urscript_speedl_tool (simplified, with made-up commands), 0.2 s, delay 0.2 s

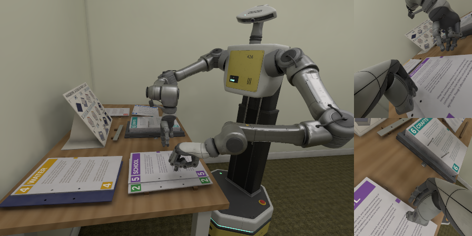R -30 371 744, 12 83 -54, -16 55 82, 22, tips 15 32 134, 26 70 135, 7 70 135, -11 44 71. L 21 378 556, -37 93 7, 91 37 -18, 0, tips 22 -47 87, 19 -52 135, 6 -47 80, -11 -43 72. Base. Camera 1180, 2 31 95, 100 -6 0

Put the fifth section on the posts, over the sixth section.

right: speedl(in_tool([0.004, 0.017, 0.037, 0.00, 0.00, 0.00]), a=5)
right: rq_move(199)
right: set_thumb([0.000, 0.000, 0.000])
right: set_index([0.000, 0.000, 0.000])
right: set_middle([0.000, 0.000, 0.000])
right: set_ring([0.000, 0.000, 0.000])
left: speedl(in_tool([-0.004, 0.004, 0.022, 0.00, 0.00, 0.00]), a=5)
left: rq_move(255)
left: set_thumb([0.000, 0.000, 0.000])
left: set_index([0.000, 0.000, 0.000])
left: set_middle([0.000, 0.000, 0.000])
left: set_ring([0.000, 0.000, 0.000])
set_base([0.000, 0.000, 0.00])
